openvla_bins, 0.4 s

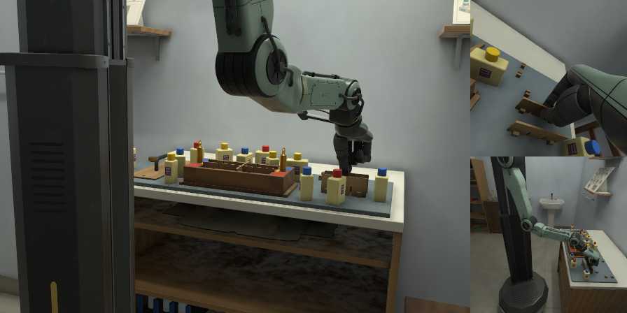R 294 44 1215, 4 96 29, 53 -26 81, 0, tips 19 44 149, 22 64 151, 7 52 90, -13 48 80. Base. Camera 327, 3 -98 -19

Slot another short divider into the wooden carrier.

128 126 128 128 128 128 1 129 136 125 129 121 125 128 128 123 128 128 124 128 128 128
